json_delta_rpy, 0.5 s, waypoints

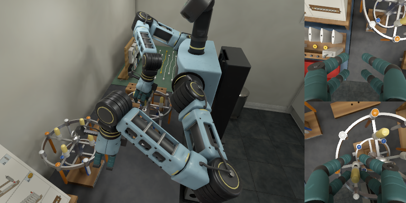R 270 64 305, 20 -5 -98, -26 -97 0, 13, tips 19 -15 131, 19 15 131, -19 15 131, -19 -15 131. L 300 440 351, 20 1 -98, 10 -100 1, 23, tips 18 19 131, 19 -19 131, -19 -19 131, -19 20 131. Base. Camera 123 759 854, 10 -78 -61, -99 -17 4

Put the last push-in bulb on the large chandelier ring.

{"right": {"position": {"x": 0.1, "y": -0.6, "z": -17.1}, "rotation": {"roll": 0.7, "pitch": 0.5, "yaw": 0.0}, "thumb": {"thumb_x": 0.0, "thumb_y": -0.4, "thumb_z": -0.7}, "index": {"index_x": 0.0, "index_y": 0.8, "index_z": 0.1}, "middle": {"middle_x": 0.0, "middle_y": -5.4, "middle_z": -1.2}, "ring": {"ring_x": 0.0, "ring_y": 5.5, "ring_z": -1.7}}, "left": {"position": {"x": 0.1, "y": -0.1, "z": 0.0}, "grip": 0.21, "thumb": {"thumb_x": 0.0, "thumb_y": 0.2, "thumb_z": 0.0}, "index": {"index_x": 0.0, "index_y": 0.1, "index_z": 0.1}, "middle": {"middle_x": 0.0, "middle_y": -0.4, "middle_z": -0.3}, "ring": {"ring_x": 0.0, "ring_y": 0.1, "ring_z": -0.1}}}
